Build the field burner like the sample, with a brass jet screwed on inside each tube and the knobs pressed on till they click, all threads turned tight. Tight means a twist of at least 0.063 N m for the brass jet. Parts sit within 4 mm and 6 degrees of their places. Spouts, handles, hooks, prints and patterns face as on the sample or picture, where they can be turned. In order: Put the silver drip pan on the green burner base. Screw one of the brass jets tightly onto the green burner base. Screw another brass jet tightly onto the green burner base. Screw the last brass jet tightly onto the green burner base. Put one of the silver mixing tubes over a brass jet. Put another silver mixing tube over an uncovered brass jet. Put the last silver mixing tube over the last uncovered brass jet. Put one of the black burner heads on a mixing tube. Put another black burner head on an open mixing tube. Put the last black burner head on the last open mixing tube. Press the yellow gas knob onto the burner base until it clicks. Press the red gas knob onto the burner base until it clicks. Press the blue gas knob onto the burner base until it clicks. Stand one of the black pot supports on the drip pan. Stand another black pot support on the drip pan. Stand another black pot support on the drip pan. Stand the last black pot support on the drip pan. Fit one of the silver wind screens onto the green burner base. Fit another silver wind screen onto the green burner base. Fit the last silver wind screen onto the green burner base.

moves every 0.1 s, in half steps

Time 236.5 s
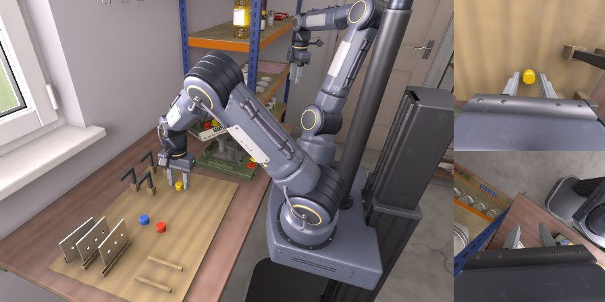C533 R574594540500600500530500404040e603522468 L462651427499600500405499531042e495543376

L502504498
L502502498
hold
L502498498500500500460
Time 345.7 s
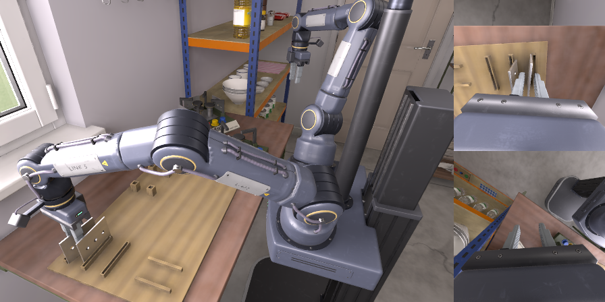C533 R574594539500600500530500404040e603522468 L408642362500600500411500545019e482560349

L502516498
L502506498
hold
L502500500
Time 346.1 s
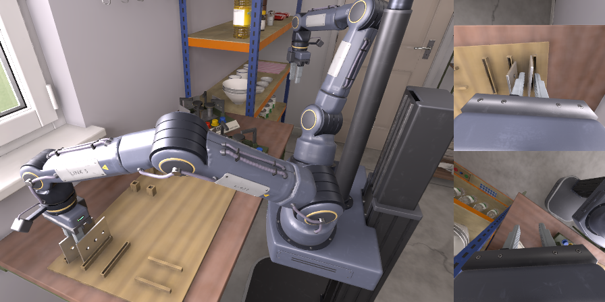C533 R574594539500600500530500404040e603522468 L408645362500600500411500545019e481561349

L502498500500500500481
hold
hold
hold
hold
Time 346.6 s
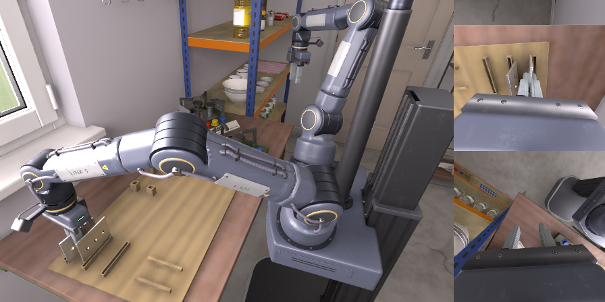C533 R574594539500600500530500404040e603522468 L408644362500600500411500545003e481561349

hold
L502496500
L502482500
L502462500
L504434504500490502500
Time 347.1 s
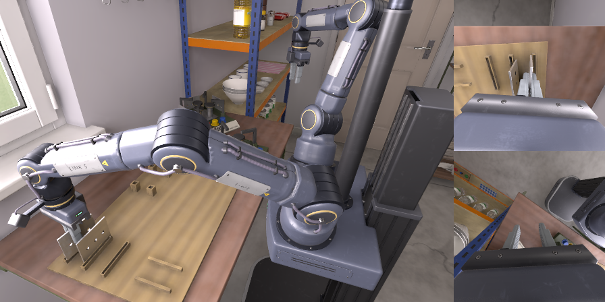C533 R574594539500600500530500404040e603522468 L408639362500600500410500544003e482560349

L510412508500478500500
L523412519500470500500
L535428532500464500500
L552452550500462500500
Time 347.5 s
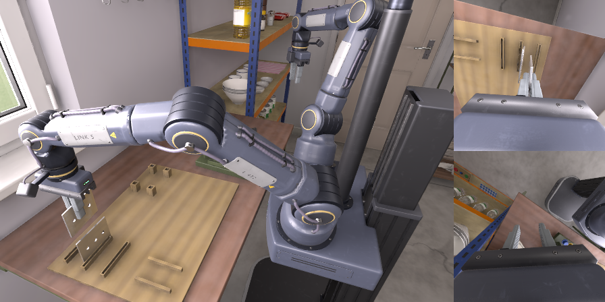C533 R574594539500600500530500404040e603522468 L413623367500600500402499522003e488551351

L565474561500464500500
L573492571500464500500
L579500575500464498500
L581506576500466498500
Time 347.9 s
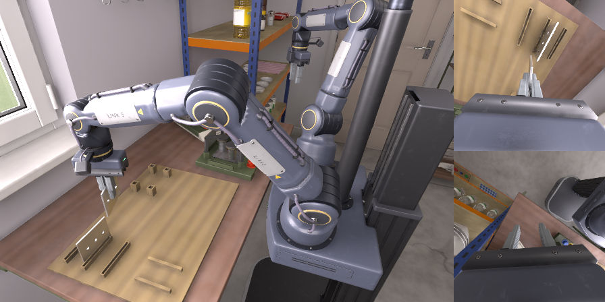C533 R574594539500600500530500404040e603522468 L429622383500600500400500495003e497541355

L581506576502466500500
L579506575502466500500
L581506576500464500500
L579506575500466498500
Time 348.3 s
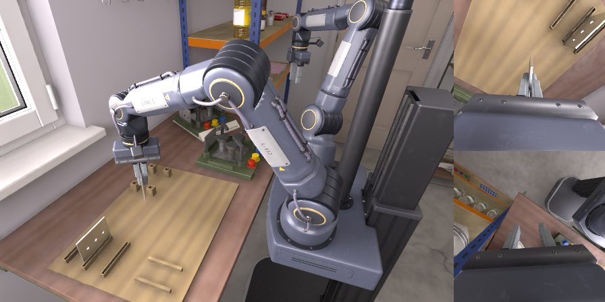C533 R574594540500600500530500404040e603522468 L445623399499600500404499471003e505534359

L579504577502466500500
L579506577502464500500
L581506574500464500500
L581506576500466498500
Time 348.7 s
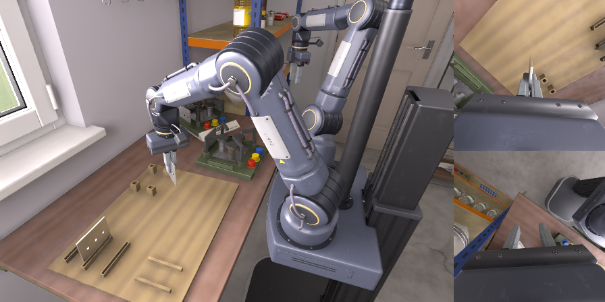C533 R574594540500600500530500404040e603522468 L462625416499600500415499447003e510530365

L579506575502466498500
L579506577502466500500
L581506576500466500500
L581506576500464500500
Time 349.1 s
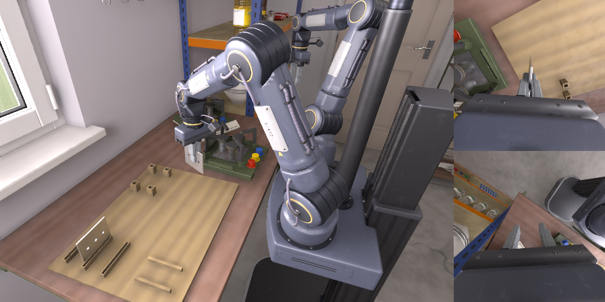C533 R574594540500600500530500404040e603522468 L478626432500600499431499428003e514529374

L581506574502464500500
L579506573502466500500
L575506571500466500500
L563512559500470500500
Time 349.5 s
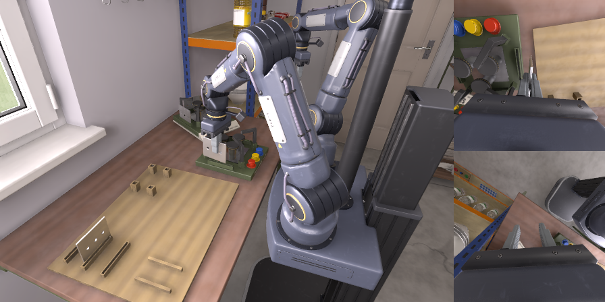C533 R574594540500600500530500404040e603522468 L494628448499600499451499413003e519528385

L544520540502476500500
L523520521502484500500
L510516506502490498500
L502512498
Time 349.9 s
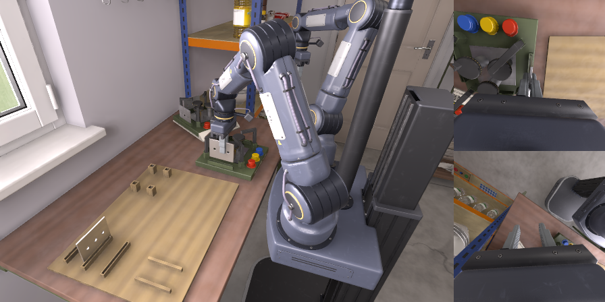C533 R574595540500600500530500404040e603522468 L499633453500600500461500408003e521530392

L500508496
L500504496
L502502498
L502502498
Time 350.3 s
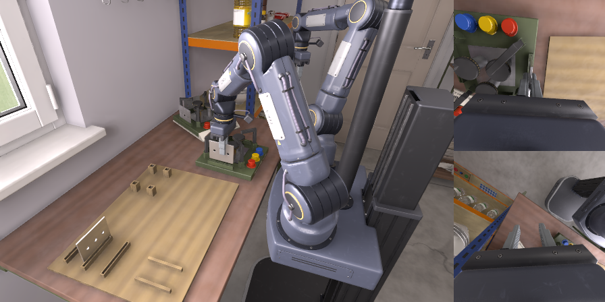C533 R574595540500600500530500404040e603522468 L499634453500600500461500408003e520530392

hold
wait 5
L500498496
hold
L500500496
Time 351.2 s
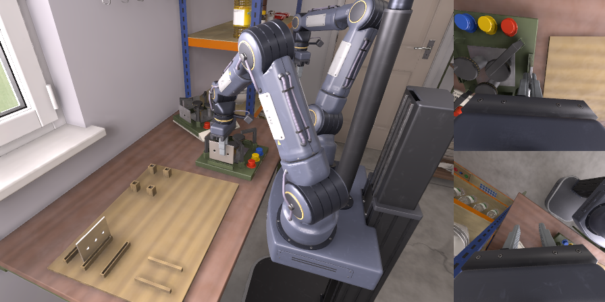C533 R574595540500600500530500404040e603522468 L498634453500600500461500408003e520530392

hold
hold
hold
L500500498500500502500
hold
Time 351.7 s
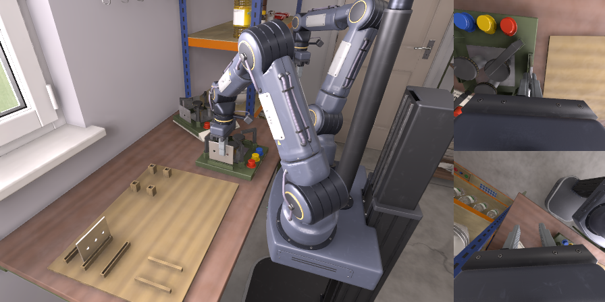C533 R574595540500600500530500404040e603522468 L498634453499600500461500408003e520530392

L500502498
L500504498
L500504496
L500504496
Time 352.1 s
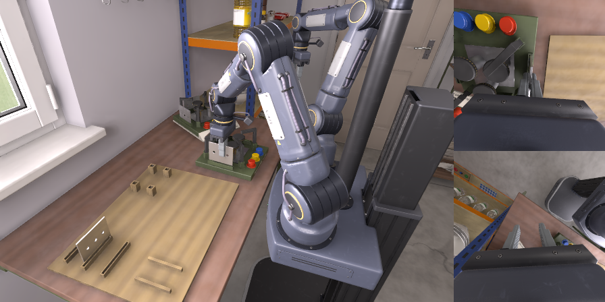C533 R574595540500600500530500404040e603522468 L498635452499600500461500408003e520530393

L500506498
L502506498
L502504498
L502506498
L502498498
